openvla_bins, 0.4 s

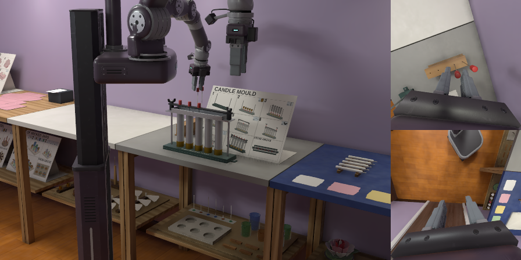R 116 -163 1292, -2 96 26, 34 -24 91, 47. L 9 -214 2406, -12 87 47, 90 -10 42, 26. Base. Camera 649, 1 -97 -26

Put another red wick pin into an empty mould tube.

128 128 128 128 128 128 127 129 131 128 128 128 128 72 128 128 128
